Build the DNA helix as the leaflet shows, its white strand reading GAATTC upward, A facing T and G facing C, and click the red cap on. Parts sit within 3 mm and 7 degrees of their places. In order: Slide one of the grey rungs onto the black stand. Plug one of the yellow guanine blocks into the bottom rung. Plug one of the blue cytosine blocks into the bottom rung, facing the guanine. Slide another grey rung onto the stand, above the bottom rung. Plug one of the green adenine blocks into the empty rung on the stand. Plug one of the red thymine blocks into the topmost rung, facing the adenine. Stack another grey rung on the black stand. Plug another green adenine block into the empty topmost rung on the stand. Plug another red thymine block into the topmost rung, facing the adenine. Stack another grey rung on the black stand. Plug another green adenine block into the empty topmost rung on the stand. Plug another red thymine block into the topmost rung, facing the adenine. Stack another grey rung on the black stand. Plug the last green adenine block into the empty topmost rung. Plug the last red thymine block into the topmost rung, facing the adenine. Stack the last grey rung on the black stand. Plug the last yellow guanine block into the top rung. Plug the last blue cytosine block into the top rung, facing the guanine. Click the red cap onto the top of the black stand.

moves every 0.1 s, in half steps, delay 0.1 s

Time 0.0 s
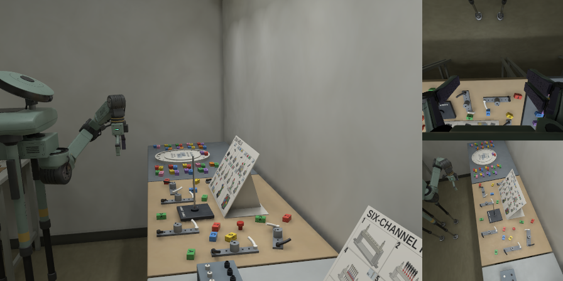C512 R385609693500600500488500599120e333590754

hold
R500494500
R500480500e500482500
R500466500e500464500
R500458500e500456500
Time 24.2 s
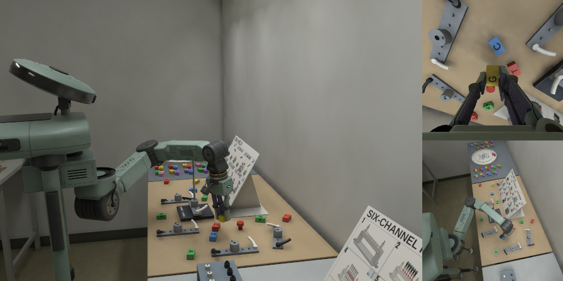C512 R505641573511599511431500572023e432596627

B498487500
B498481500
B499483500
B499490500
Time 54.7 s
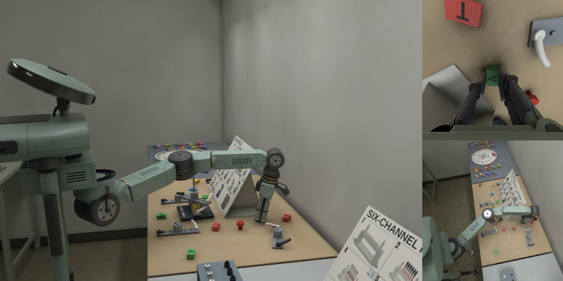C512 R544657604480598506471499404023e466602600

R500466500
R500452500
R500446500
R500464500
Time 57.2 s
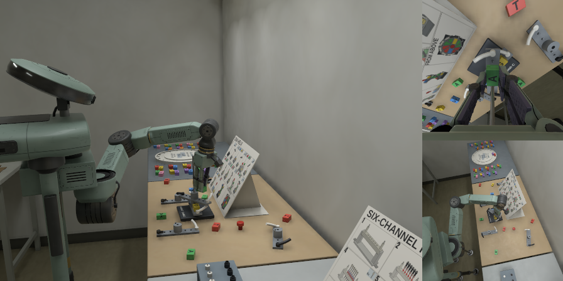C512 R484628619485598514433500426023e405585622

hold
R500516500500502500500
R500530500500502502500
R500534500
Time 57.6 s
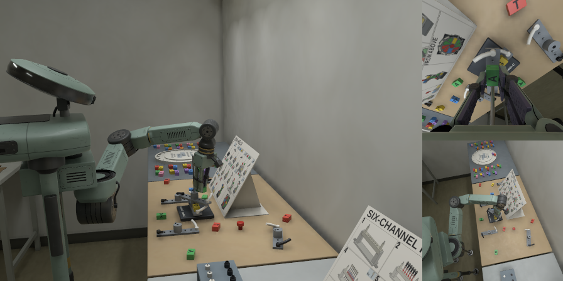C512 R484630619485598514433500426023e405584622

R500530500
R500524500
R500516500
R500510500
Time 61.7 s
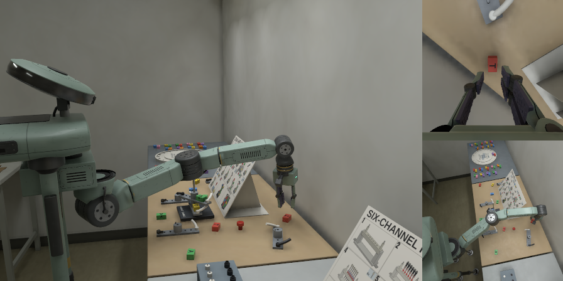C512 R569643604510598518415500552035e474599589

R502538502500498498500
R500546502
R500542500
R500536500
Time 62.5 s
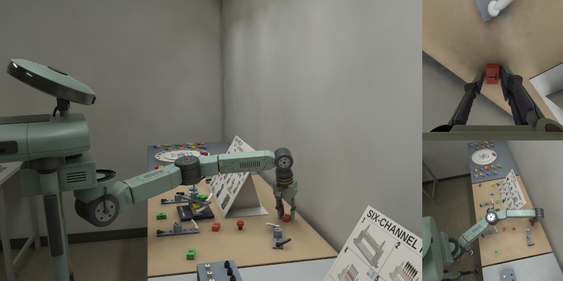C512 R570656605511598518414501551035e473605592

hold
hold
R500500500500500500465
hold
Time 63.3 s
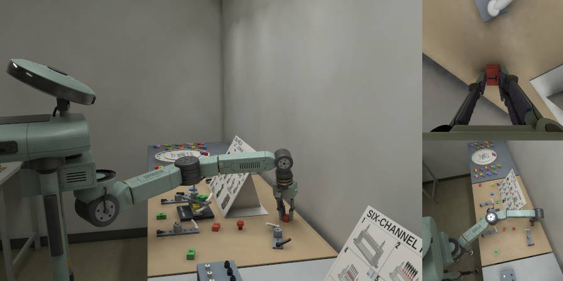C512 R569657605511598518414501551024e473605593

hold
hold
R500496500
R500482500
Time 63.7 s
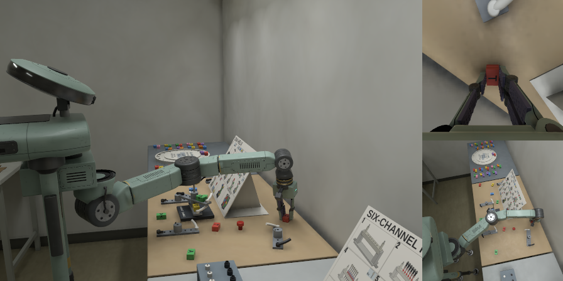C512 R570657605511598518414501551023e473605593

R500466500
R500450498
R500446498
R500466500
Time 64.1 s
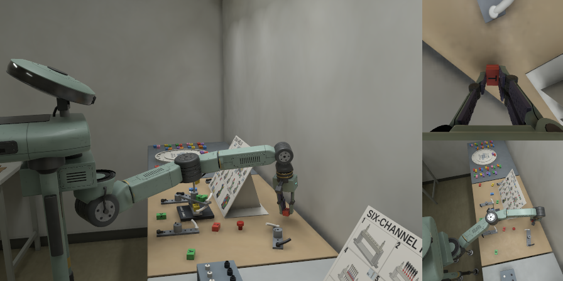C512 R570648604511598518414501551023e473602591

R500490500
hold
hold
R493482493500496500500
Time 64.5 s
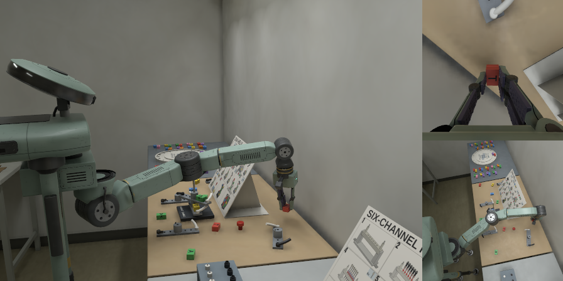C512 R570646604511598518414500551023e473600590

R482468482500490500500
R464460464500478500500
R444464448500466502500
R430466433500456502500
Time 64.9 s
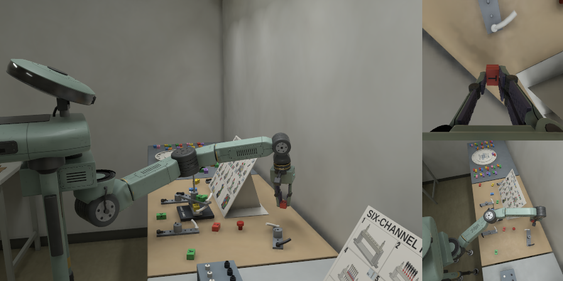C512 R564639599509598519409501541023e471596593

R421470424498450502500
R416470419498448500500
R417472421498448502500
R414472419498446502500e485480508
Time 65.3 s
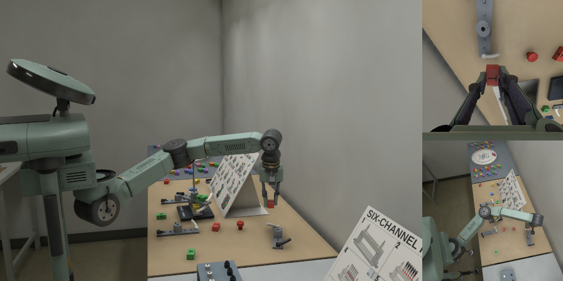C512 R548633583503598522400501506023e463590598

R416472417498446502500
R416472419498448502500
R416472417498448502500
R416474419498446502500
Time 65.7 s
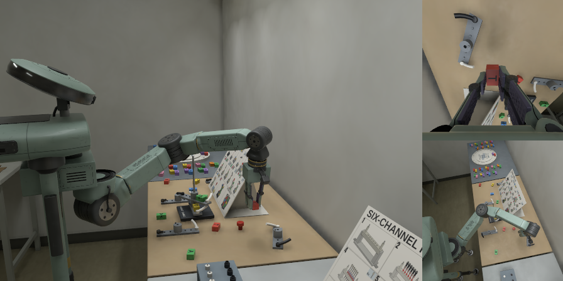C512 R530627565494598521405501468023e459585600

R419476421498446502500
R425482426498452502500
R436492435498460502500
R454508453498470502500
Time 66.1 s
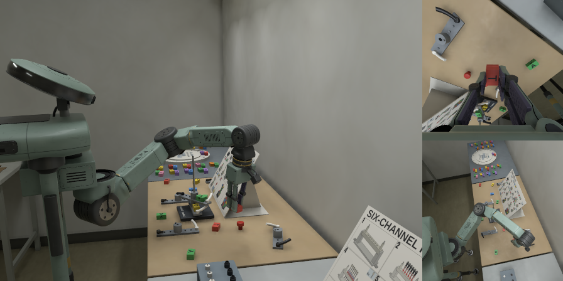C512 R513622548487598517423501436023e456578599

R471518471498480502500
R486516485
hold
hold
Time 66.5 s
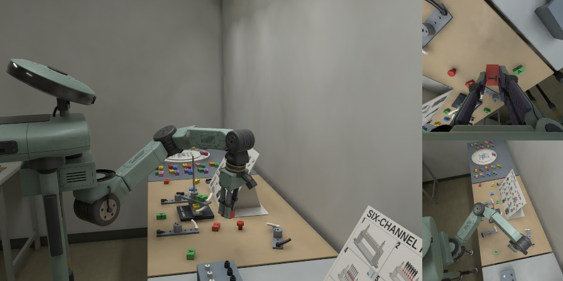C512 R508625543485598515432500427023e455577599

hold
B499502500
B496507500
B493514500
R498498502 B489521500
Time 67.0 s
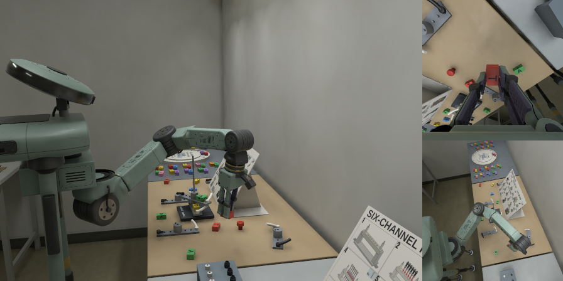C512 R506625544484598515431500427023e454577599

B485528500
B482533500
B480536500
B479539500
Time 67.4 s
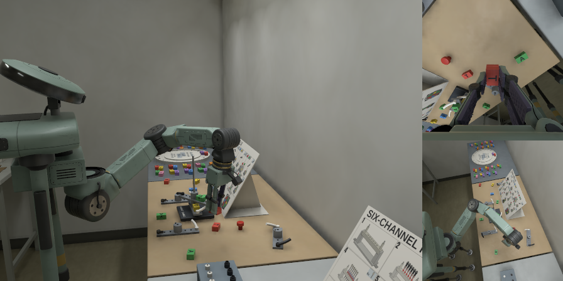C512 R495625553484598515431500427023e445577608

B479540499
B479539499
B480537500
B482533500
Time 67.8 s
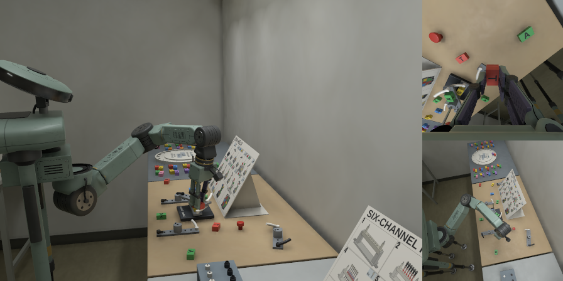C512 R481625566485598514431500427023e430577620

B485528500
B488522500
B492515500
B496508500
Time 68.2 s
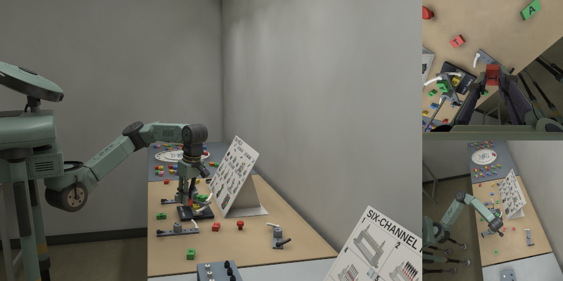C512 R471625574485598514431500427023e420577629

hold
hold
hold
hold
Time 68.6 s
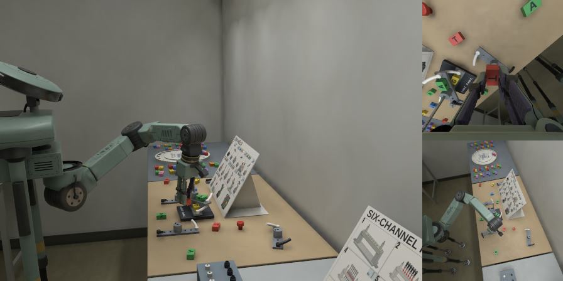C512 R470625575484598515431500427023e418577631

hold
hold
R493492509500486500500
R486482520500470498500
R478478533498450496500
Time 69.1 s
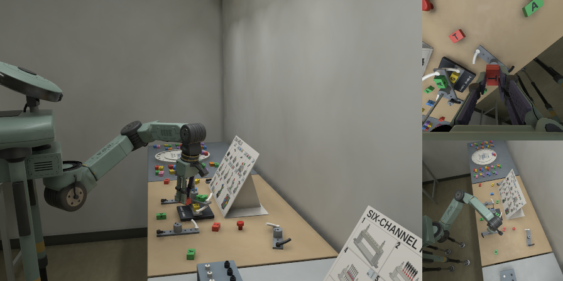C512 R469624576484598513437500423023e417577631

R470482542498434496500
R466486552498420498500e438500543
R465488560498412498500e431508548
R467492566500412496500e425508545
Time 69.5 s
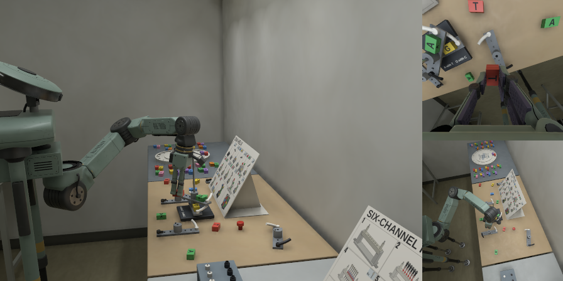C512 R463620586482598503484500401023e405574638

R467494568502410498500e424514543
R470500572502410498500e419508535
R475504577502410498500e417502528
R480508577502410500500e427516528
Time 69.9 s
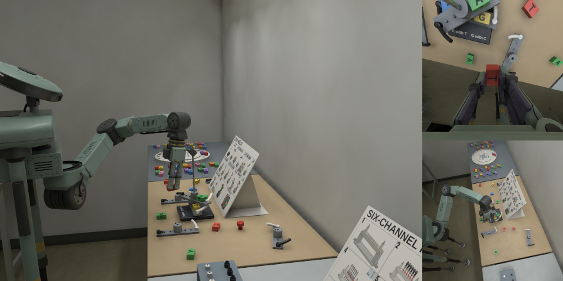C512 R456619601487599492549500413023e388576647

R484510576500412500500e434514522
R494514575500412500500e441510515
R500514574500410502500e453518513
R511514565498408502500e467514510
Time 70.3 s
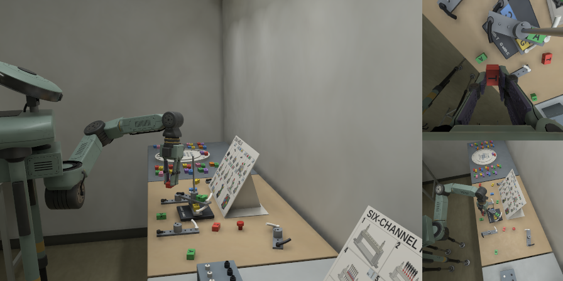C512 R453622618494599486592500462023e373579652

R523512558498406500500e479520510
R535510546498408498500e493514507
R544510535496410498500e505520507
R549510525496416498500e511512505
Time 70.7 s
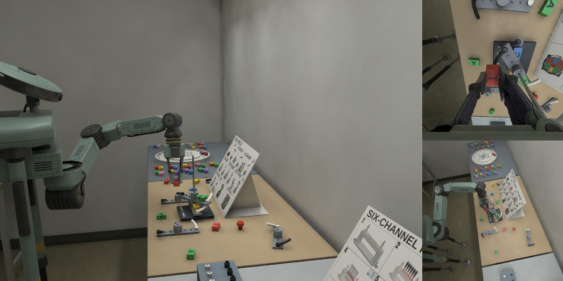C512 R459624629505598483596500530023e368583654

R548512517498426498500e510498499
R537516510498446498500
R525520505500466496500
R512514503500484498500
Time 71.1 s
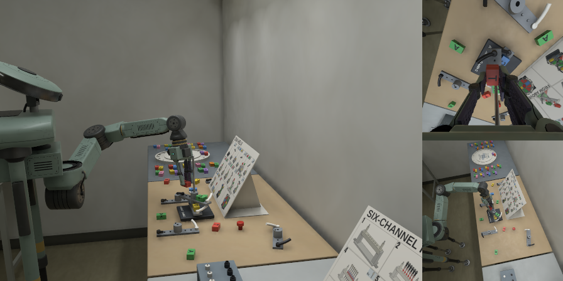C512 R468627633514598485571501571023e371583654

hold
hold
hold
R500516498500500498500
R502530498
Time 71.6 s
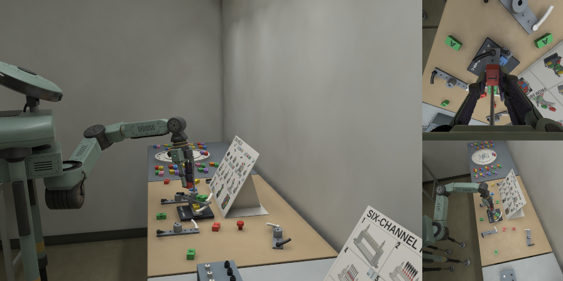C512 R469629633515598486568500574023e371583654

R502534500
R502530500
R500522498
R498514500
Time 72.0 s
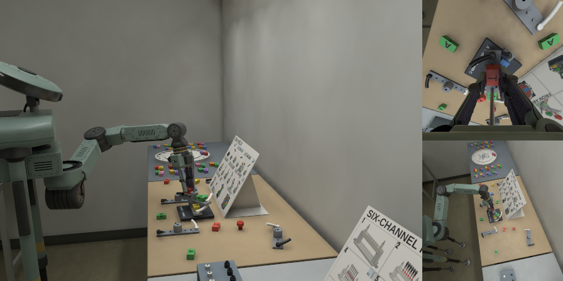C512 R469635633516598485568500574023e371586655

R500510500
R500508500
R500508500
R500506500
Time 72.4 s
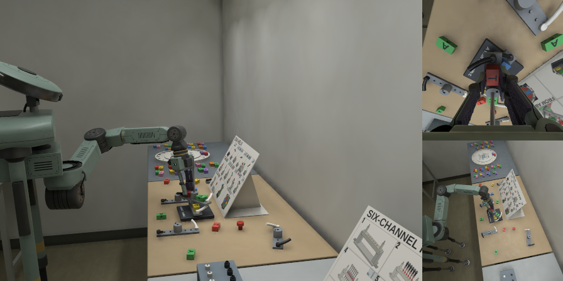C512 R469638633516598485568500574023e370587655

hold
hold
R500500500498500500512
hold
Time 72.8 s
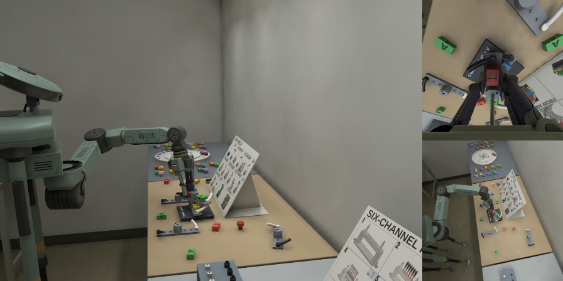C512 R469639633516598486568500574023e370587656

hold
hold
R500498500
R500480500
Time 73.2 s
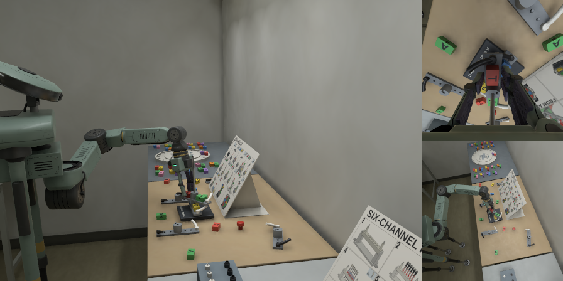C512 R469639633516598485568500574035e370588656

R496460498500498498511
R480450486497492494500
R462450468493486491500
R451460437488486487500
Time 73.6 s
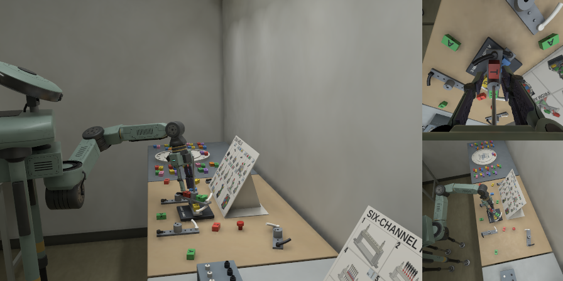C512 R467632631518597484566500575039e368585655

R447478409484492484500e430512502
R465494387484508482500e459530509
R489508383484522484500
R505524381485528488500
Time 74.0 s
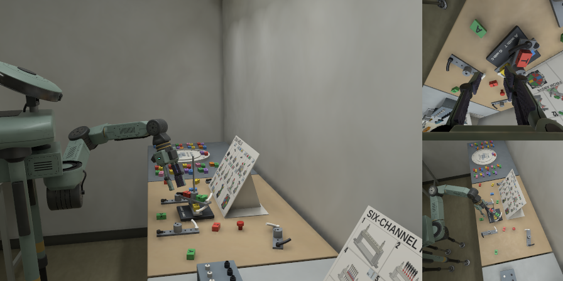C512 R458626613530592477563499578046e355586655

R511540384487530489500
R513552400489526491500
R511558422489520493500e544544513
R508554449491514495500e531542511
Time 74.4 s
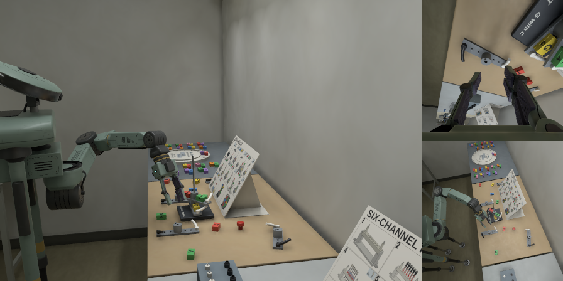C512 R460634590532587463577500564046e362592657

R505544473496508496500e517528506
R501524490e504514504
hold
hold
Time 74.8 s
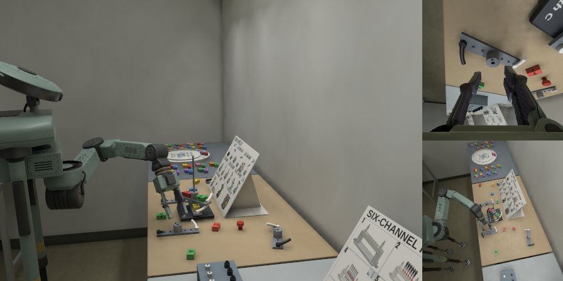C512 R461642582531585457581500559046e367598659

hold
R502516500
R502534500
R502538500
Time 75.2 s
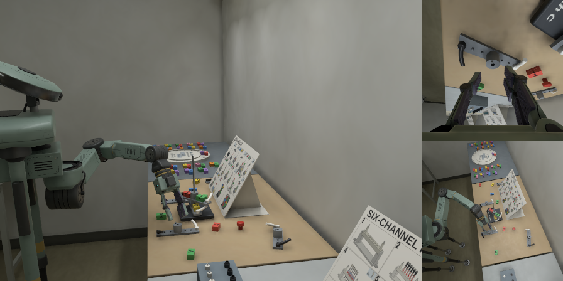C512 R461646582531585457581500559046e367599659

R500536502
R500528500
R500522500
R500514500
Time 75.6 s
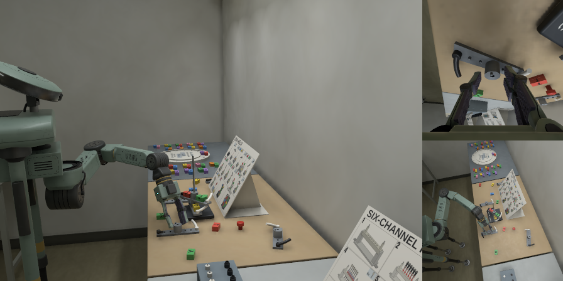C512 R461652582531585457581500559046e367601660

R500510502
R500506500
R500502500
hold
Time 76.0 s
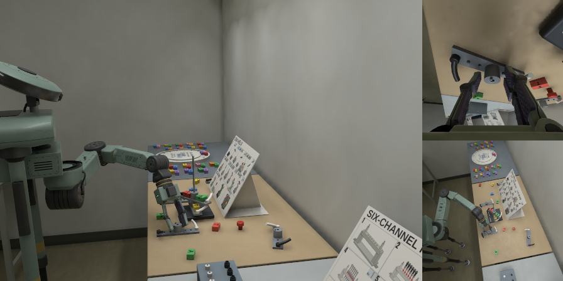C512 R461654582531585457581500559046e367602660

R500500500500500500460
R500500500500500500460
R500500500500500500460
R500500500500500500460
R500500500500500500465
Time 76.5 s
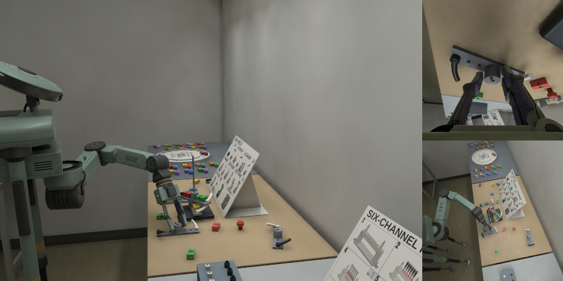C512 R461654582531585457581500559035e367602660

hold
hold
hold
R500496500
